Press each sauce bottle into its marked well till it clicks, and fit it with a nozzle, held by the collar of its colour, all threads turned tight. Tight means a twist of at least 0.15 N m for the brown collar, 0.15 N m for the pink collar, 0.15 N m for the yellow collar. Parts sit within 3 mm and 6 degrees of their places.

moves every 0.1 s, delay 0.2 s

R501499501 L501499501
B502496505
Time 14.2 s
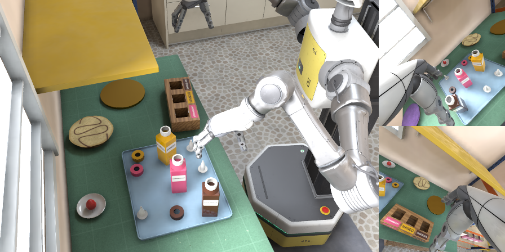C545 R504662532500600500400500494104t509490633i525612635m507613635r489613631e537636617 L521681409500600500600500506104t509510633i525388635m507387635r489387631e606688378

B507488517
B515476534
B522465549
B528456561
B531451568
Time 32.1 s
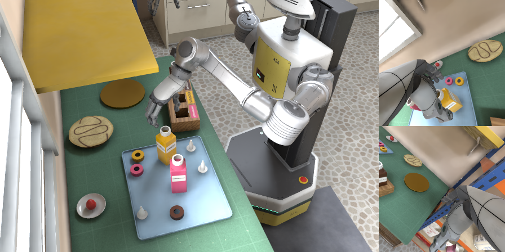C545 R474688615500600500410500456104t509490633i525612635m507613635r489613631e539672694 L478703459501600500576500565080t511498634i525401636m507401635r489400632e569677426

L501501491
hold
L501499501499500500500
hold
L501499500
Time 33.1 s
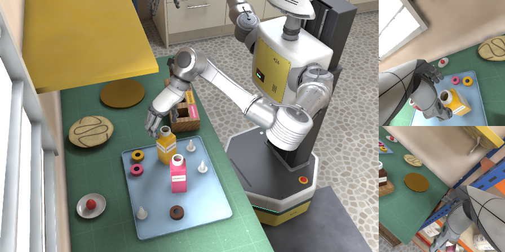C545 R474688615500600500410500456104t509490633i525612635m507613635r489613631e539672694 L478708454500600500573500568071t512492634i525404635m507405635r489404632e570680424

L502522499t501495500i500505500m500505500r500505500
L502522500t501495500i500506500m500505500r500505500
L501519500i500505500m500505500r500505500
L501515500t501496500i500505500m500505500r500505500
L501509500t501497500i500505500m500505500r500505500e500503499
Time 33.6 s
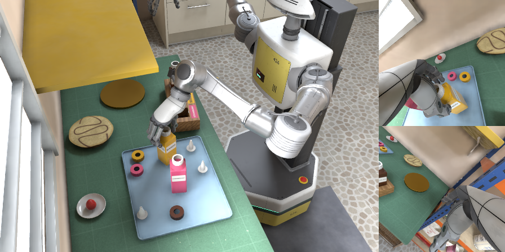C545 R474688615500600500410500456104t509490633i525612635m507613635r489613631e539672694 L478719454500600500573500569055t513485634i525413635m507413635r489411632e570686422

L502505500t501496500i500505500m500505500r500505500
Lt500502500i500505500m500505500r500505500
L501501499i500505500m500505500r500505500
Lt501486498i499507499m500504499r500506500
Lt503468494i499515497m500507498
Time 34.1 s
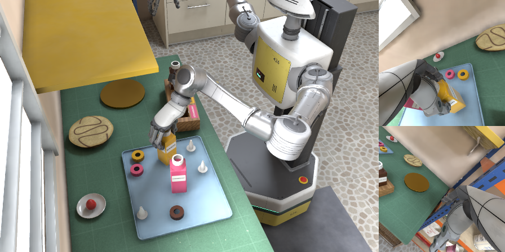C545 R474688615500600500410500456104t509490633i525612635m507613635r489613631e539672694 L478722454500600500573500568048t513484634i525420635m507420636r489419632e571687422

Lt505456486i498521494m499510496
Lt504459487m499511496r500508498
Lt504458486i498524493m499514496
Lt504459486m500514496
L501496500t504459486
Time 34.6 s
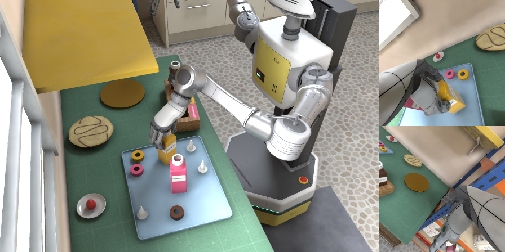C545 R474688615500600500410500456104t509490633i525612635m507613635r489613631e539672694 L478722454500600500573500568042t514480634i524421635m506421635r489421632e571687422

L501490500t504459486
L501480500t504458486
L502470500t504458485
L504466510500502501500t504458485
L506470528500506500500t503458485
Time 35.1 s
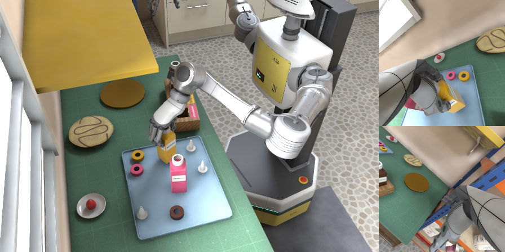C545 R474688615500600500410500456104t509490633i525612635m507613635r489613631e539672694 L478715454500600500573500568042t514480634i525422635m506421635r489421632e570683423

L507477545499510500500t503458485e488485512
L508483557499513500500t503458485e485486514
L509487562500516500500t503458485e483489515
L510490562501517500500t503458485e481492516
L510493562501517500500t503458485e479494518
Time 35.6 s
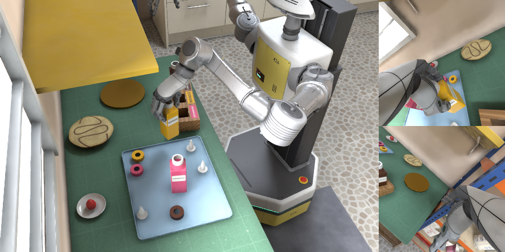C545 R474688615500600500410500456104t509490633i525612635m507613635r489613631e539672694 L482705478500600499585501553042t514480634i525421635m507421635r489421632e565676429

L510495563501516500500t503458485e477493521
L510497563501516500500t503458485e476494523
L510498561500517500500t503458485e476496523
L509502552500515499500t502458485e478500521
L507505540501510500500t502458485e483502516
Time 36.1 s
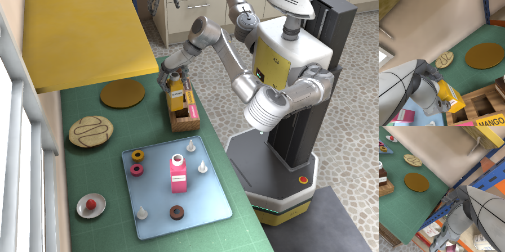C545 R474688615500600500410500456104t509490633i525612635m507613635r489613631e539672694 L487703510500600499597500526042t514480634i525421635m507421635r489421632e553673440

L504506525501506500500t502458485e489503510
Lt502458485
L502499501t502458485
L502498499t502458485
Lt502458485m500513496
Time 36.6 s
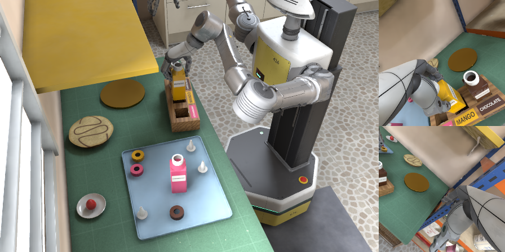C545 R474688615500600500410500456104t509490633i525612635m507613635r489613631e538673694 L488706522500600500599500516043t513480634i525421635m507421635r489421632e548673445

L501500501500501500500t502457485
L502503502t502457485
L503507502500501500500t502457485
L502510501t502457485
L502513500t502457485
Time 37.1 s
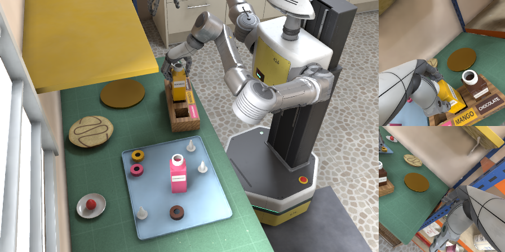C545 R474688615500600500410500456104t509490633i525612635m507613635r489613631e538673694 L489708523500600500599500515043t513481634i525421635m507421635r489421632e548674445

L502516500t502457485
L502518500t502457485
L501518500t502457485
L502520500t502457485
L502524500t502457485
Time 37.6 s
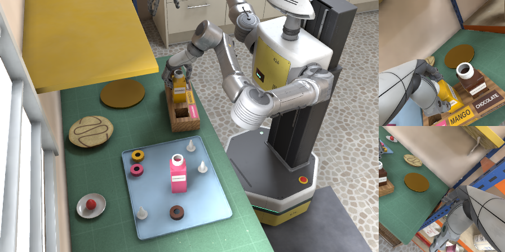C545 R474688615500600500410500456104t509490633i525612635m507613635r489613631e538673694 L489717523500600500599500514043t513481634i525421635m507421635r489421632e546680444

L502521500t501457485m499513497
L502521501t505457485r500506499
L502520501t505458486
Lt505458486i498524494
Lt505458486
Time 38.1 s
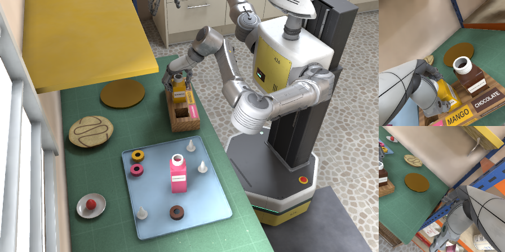C545 R475688615500600500410500456104t509490633i525612635m507613635r489613631e538672694 L489720523499600499599501514043t514480633i524421635m506420635r489420631e546683443

L502515501t502477496i499512498m500507499r500503499
L502503501501500499500t500499500i501500500m500501500r500500501
L502498501t500501500m500499500r500499500
L502497501i500499500
L503494501t500499500m500499500r500499500
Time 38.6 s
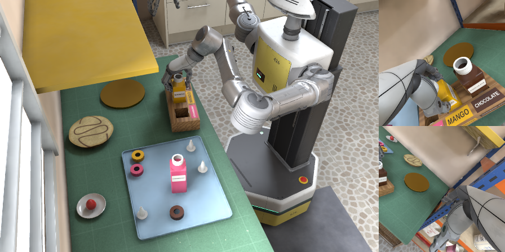C545 R474689615500600500410500456104t509490633i525612635m507613635r489613631e538673694 L488720523500600500599500514047t513483634i525419635m506419635r489419632e546682443

L503491500t500499500i500499500m500499500r500498500
L502484499t499504500i500496500m500496500r500495500
L502475499t499507500i500491500m500491500r500491499
L502467500t499509500i500488500m500489500r500490500e505478504
L501460500t499509500i500489500m500489500r500490500
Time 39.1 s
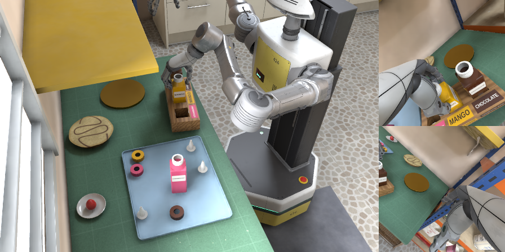C545 R474688615500600500410500456104t509490633i525612635m507613635r489613631e538673694 L489713523500600500599500514056t513486634i525414635m506414635r489413631e547678444

L501461488t498509500i500490500m500490500r500490500
L503471468i500495500m500494500
L503483450500501500500
L503492439
L503499436
